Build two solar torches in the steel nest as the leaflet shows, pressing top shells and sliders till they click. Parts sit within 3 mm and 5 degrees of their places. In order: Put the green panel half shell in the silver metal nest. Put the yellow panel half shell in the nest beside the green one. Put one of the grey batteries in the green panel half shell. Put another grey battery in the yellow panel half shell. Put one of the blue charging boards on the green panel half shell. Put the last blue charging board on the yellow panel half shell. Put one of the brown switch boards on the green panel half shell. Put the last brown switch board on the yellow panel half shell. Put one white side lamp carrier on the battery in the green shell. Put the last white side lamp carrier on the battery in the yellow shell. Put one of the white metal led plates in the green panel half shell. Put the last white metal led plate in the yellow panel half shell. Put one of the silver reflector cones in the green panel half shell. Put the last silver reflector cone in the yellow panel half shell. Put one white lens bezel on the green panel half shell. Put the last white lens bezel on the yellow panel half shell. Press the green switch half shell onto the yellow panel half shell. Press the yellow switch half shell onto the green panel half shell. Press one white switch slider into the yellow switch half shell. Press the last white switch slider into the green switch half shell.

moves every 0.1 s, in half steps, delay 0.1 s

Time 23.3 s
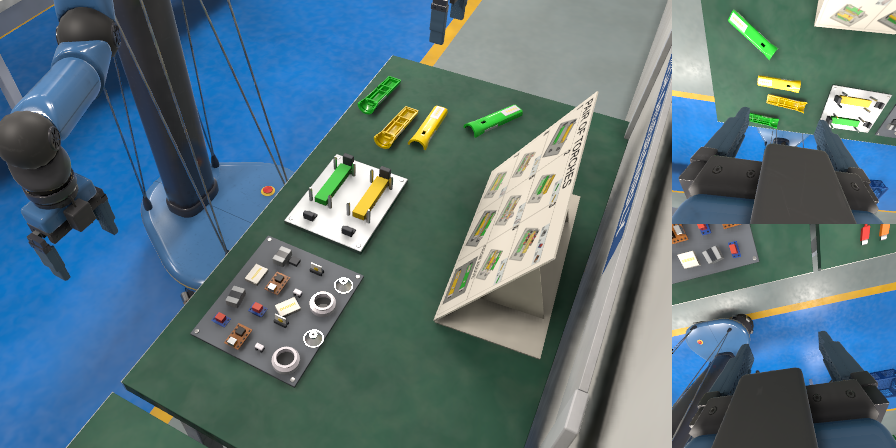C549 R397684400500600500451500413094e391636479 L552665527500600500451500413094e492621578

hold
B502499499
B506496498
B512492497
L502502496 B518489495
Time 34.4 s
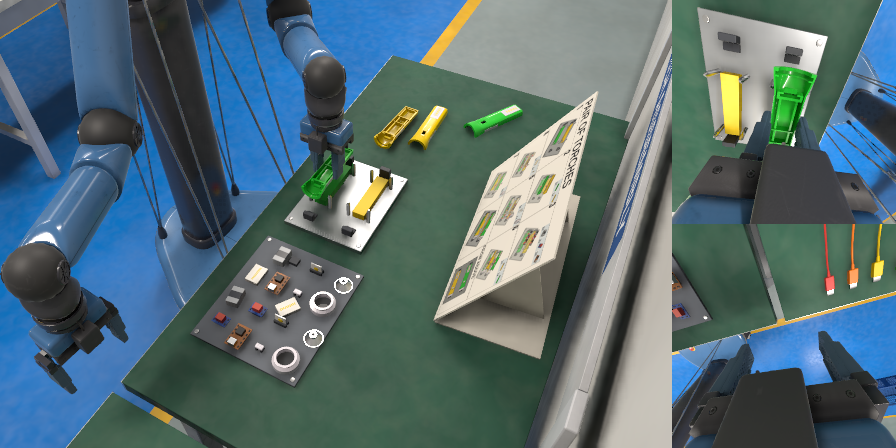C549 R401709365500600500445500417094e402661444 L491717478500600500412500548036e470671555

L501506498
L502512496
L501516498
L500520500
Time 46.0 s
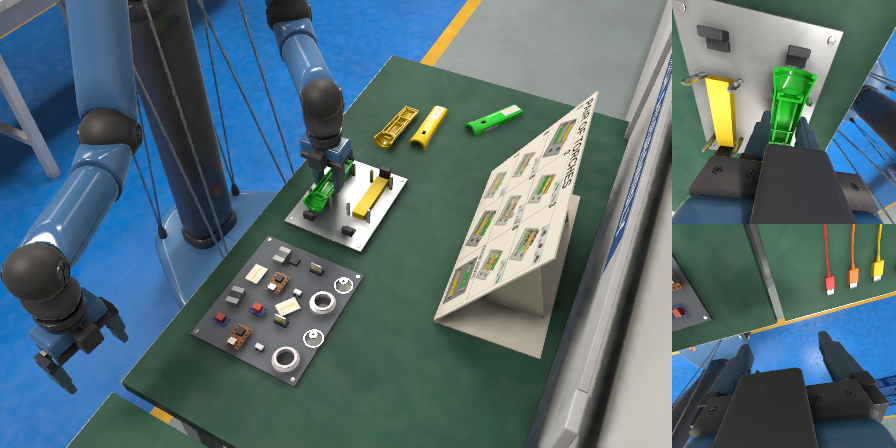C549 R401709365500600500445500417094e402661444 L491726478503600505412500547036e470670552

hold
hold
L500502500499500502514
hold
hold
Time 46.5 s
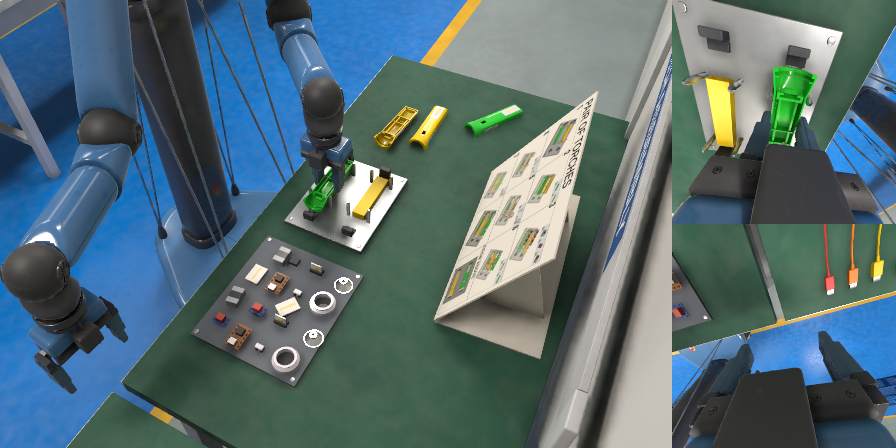C549 R401709365500600500445500417094e402661444 L491726478502600505412500547036e470670552

hold
L500496500
L500474500
L504454506
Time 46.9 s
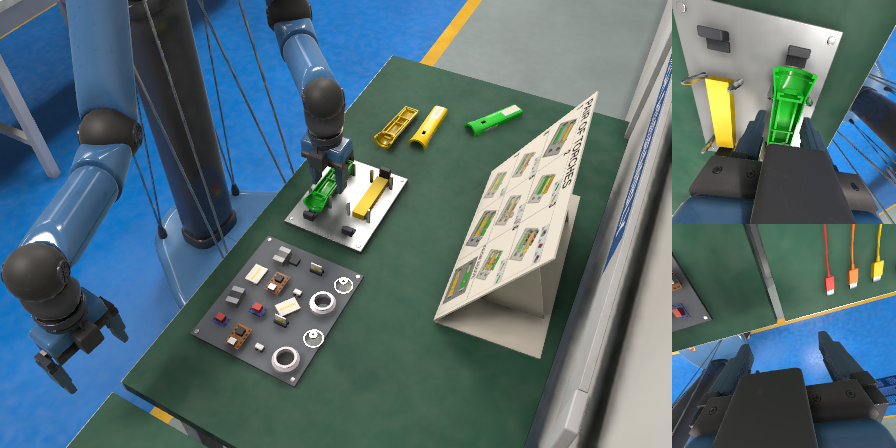C549 R401709365500600500445500417094e402661444 L491725478502600505412499547050e470670552

L515448523498500499500
L531456542497502501500
L546476560
L554496576496502503500
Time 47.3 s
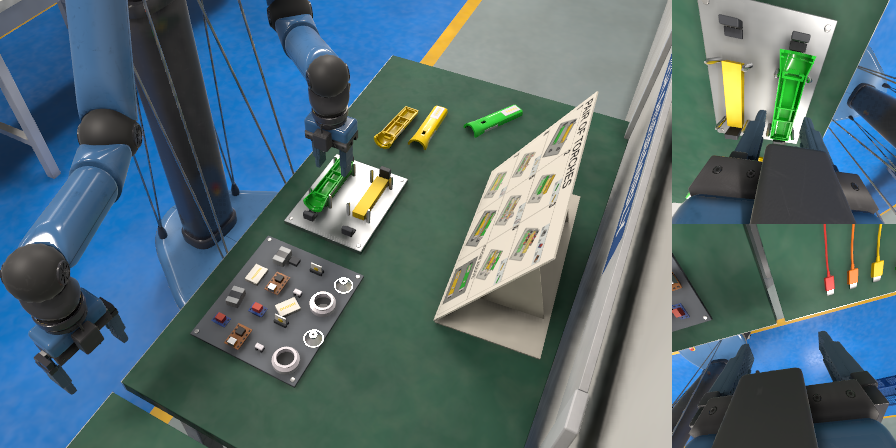C549 R401709365500600500445500417094e402661444 L496715484501600503412500548050e470672559

L559504580496502503500
L559504580497502501500
L559504580497504501500
L557504579496504503500
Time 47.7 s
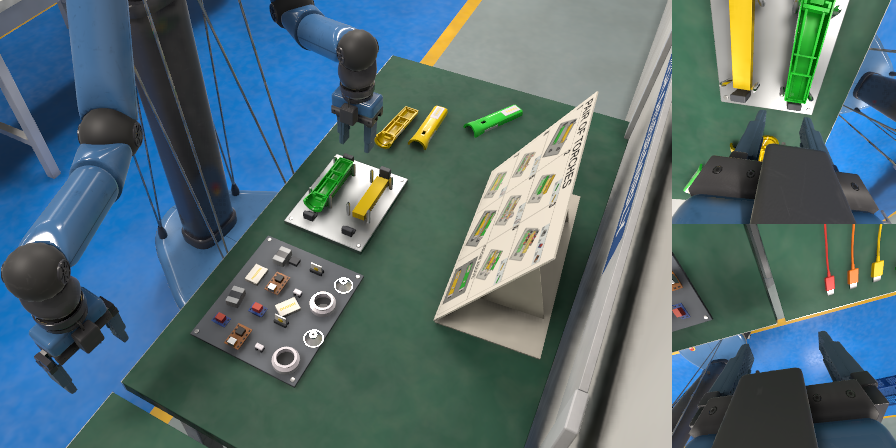C549 R401709365500600500445500417094e402661444 L507716500500600500413500549050e470674568

L559504580496502503500
L560504578497502501500
L558506577497502501500
L552508570497502501500
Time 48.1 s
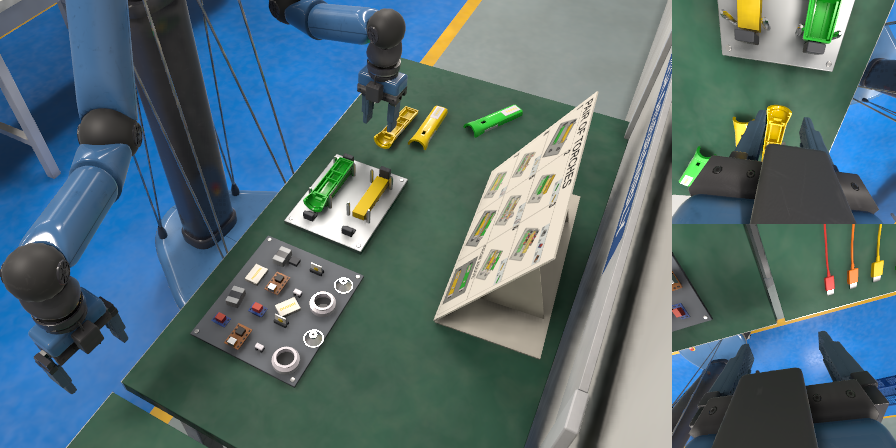C549 R401709365500600500445500417094e402661444 L520717517498600497414499551050e468675576

L539516552
L524522532500502500500
L511514514
L503504504
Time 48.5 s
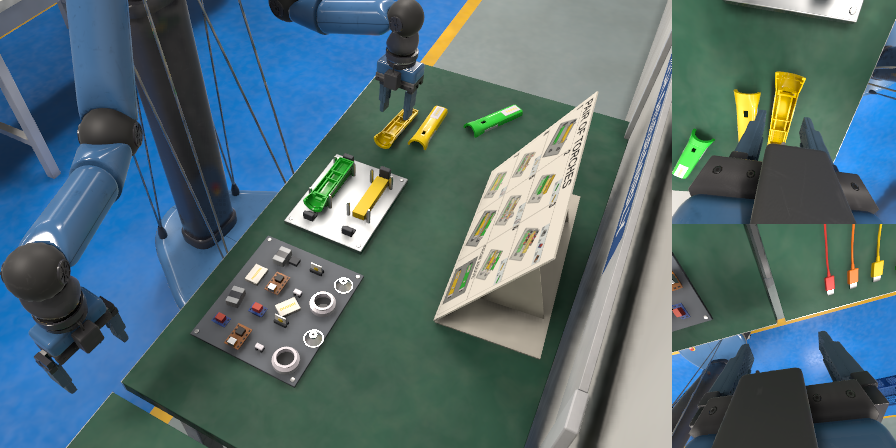C549 R401709365500600500445500417094e402661444 L529720529496600495415499553050e468675579

hold
hold
L502520505
L504540511
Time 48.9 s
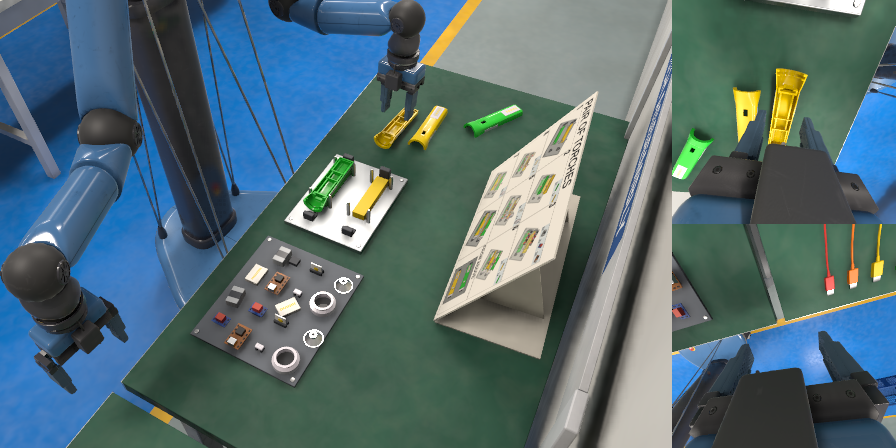C549 R401709365500600500445500417094e402661444 L530721530497600495415500553050e468675579

L503542508
L501534503498502499500
L500530500
L498526499
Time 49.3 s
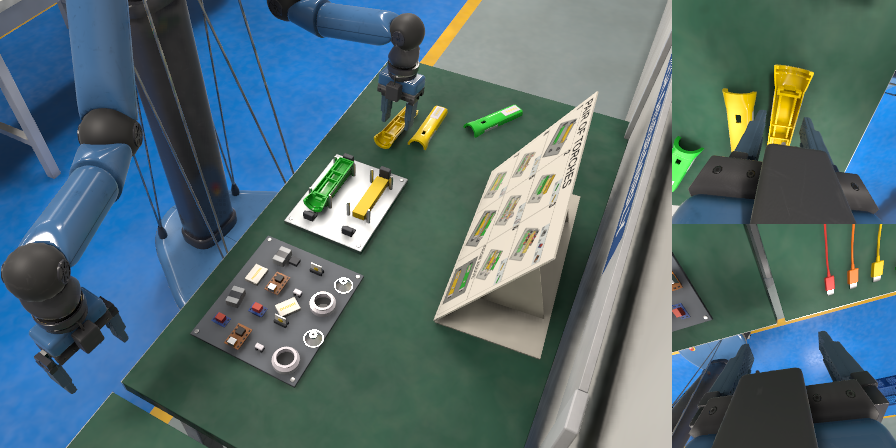C549 R401709365500600500445500417094e402661444 L530730531497600495415500553050e467675580

L498514499
hold
hold
L500498500500500500482
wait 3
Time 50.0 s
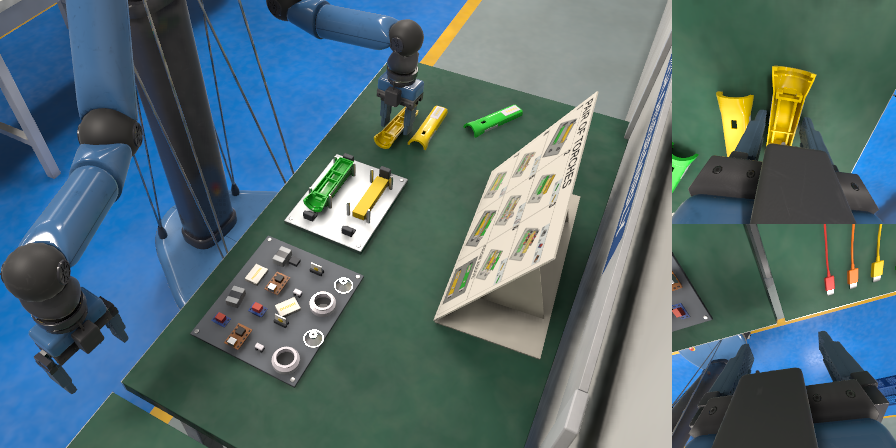C549 R401709365500600500445500417094e402661444 L530732531497600495415500553050e466675580

hold
hold
L500496500
L500476500500500500495
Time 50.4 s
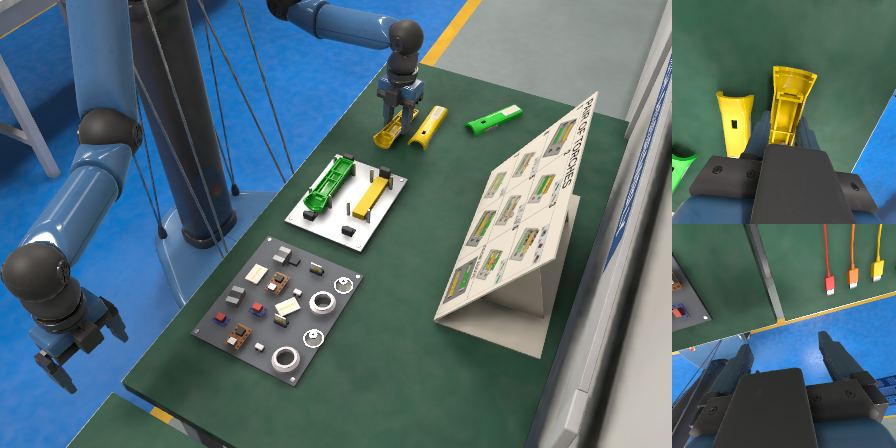C549 R401709365500600500445500417094e402661444 L530732531497600495415500553036e466675580

L500454500
L501442498
L497440492
L490446471502498501500
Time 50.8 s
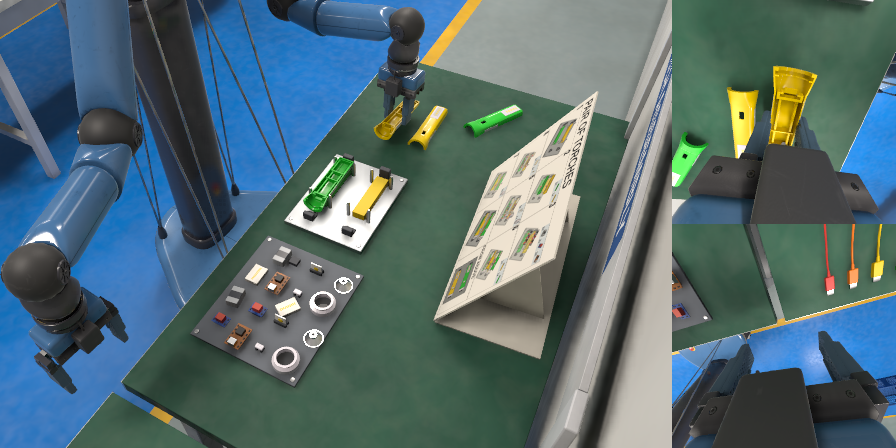C549 R401709365500600500445500417094e402661444 L530722531497600495415500553036e468675579

L483458447503498499500
L479478425
L474496412502498501500
L472502406503496499500
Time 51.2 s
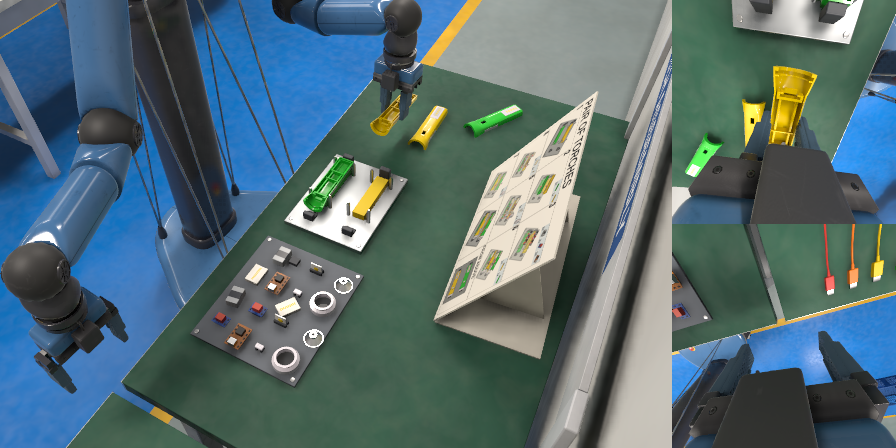C549 R401709365500600500445500417094e402661444 L526715518498600496415500552036e472674572

L472504406
L471504405500498500500
L471504405500496500500
L472504406501496498500
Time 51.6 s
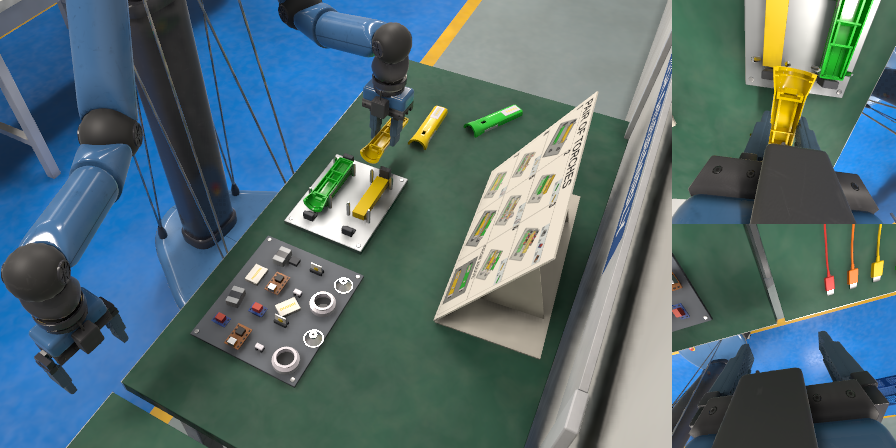C549 R401709365500600500445500417094e402661444 L520716496498600498414499550036e477671560

L472504406501498498500
L473504409501498498500
L474502416
L480502432500498500500
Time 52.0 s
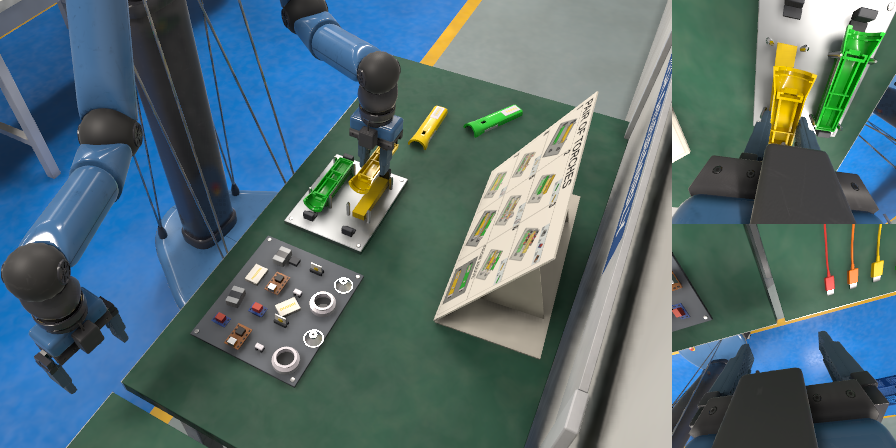C549 R401709365500600500445500417094e402661444 L514717478500600500413500549036e479667549

L485500453
L494500477
L498500495
hold
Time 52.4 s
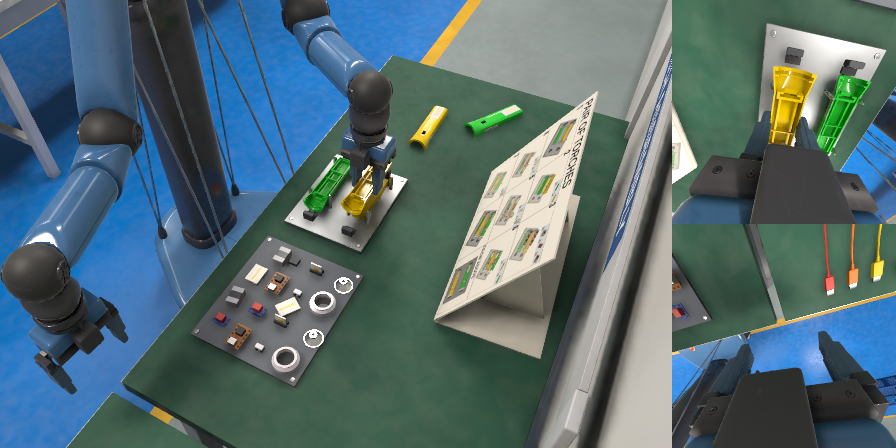C549 R401709365500600500445500417094e402661444 L511717467500600500412500548036e480663541

hold
L500504500
L500508500
L502514501
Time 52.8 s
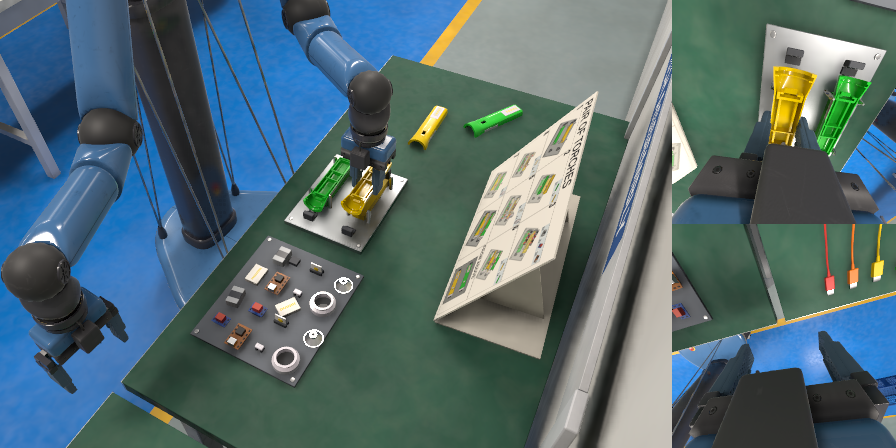C549 R401709365500600500445500417094e402661444 L511718467500600500412500548036e480663541

L502520501
L499520502
L499518502
L500510500
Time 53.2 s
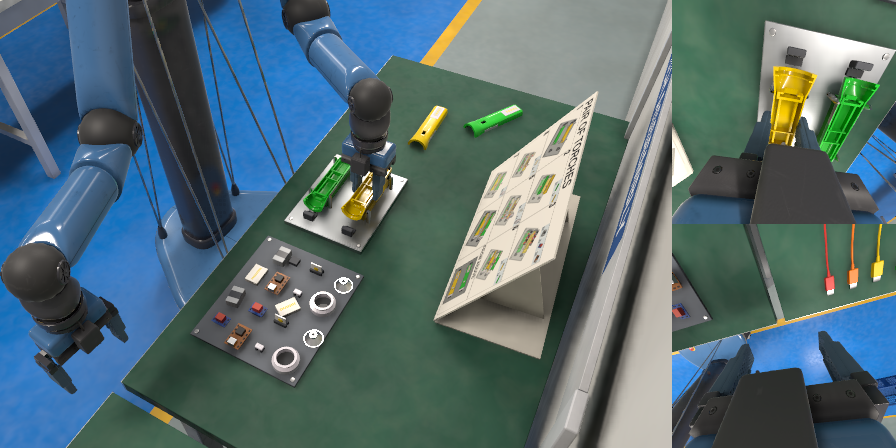C549 R401709365500600500445500417094e402661444 L511722467500600500412500548036e480663541

hold
L500500500
hold
hold
L500506500
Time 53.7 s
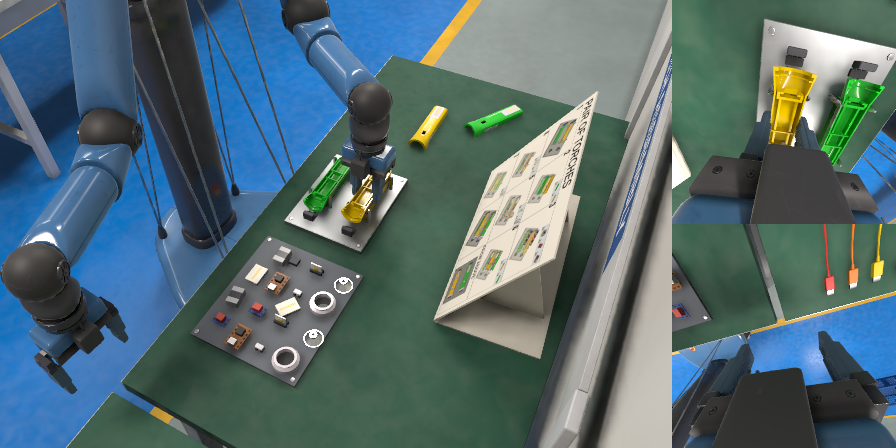C549 R401709365500600500445500417094e402661444 L511723467500600500412500548036e480663541

L500512500
L500514500
L500512500
L500508500
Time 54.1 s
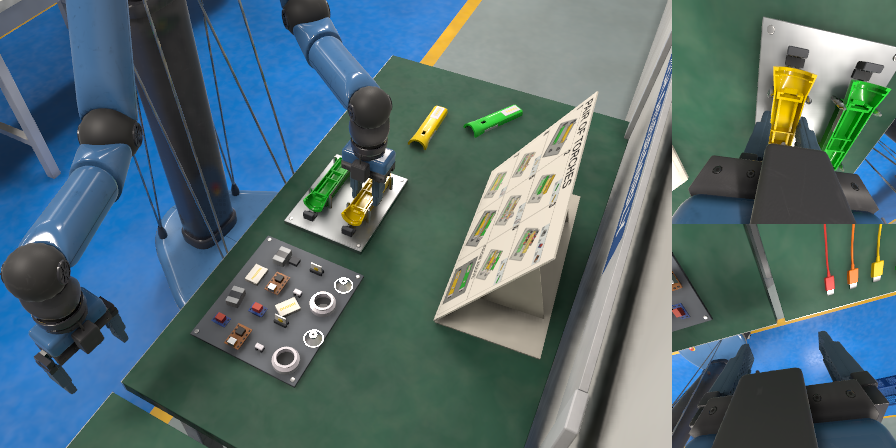C549 R401709365500600500445500417094e402661444 L511726467500600500412500548036e480663541

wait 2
R500500500500500500460 L499500502500500500510
R500500500500500500460
R500498500500500500460
hold
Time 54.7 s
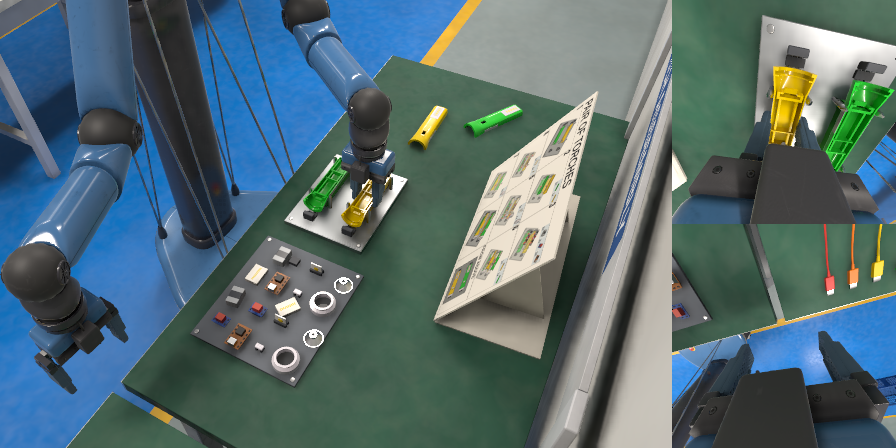C549 R401709365500600500445500417094e402661444 L511727467500600500412500548036e480663541

L500500500
R500500500500500500460
R500500500500500500468
hold
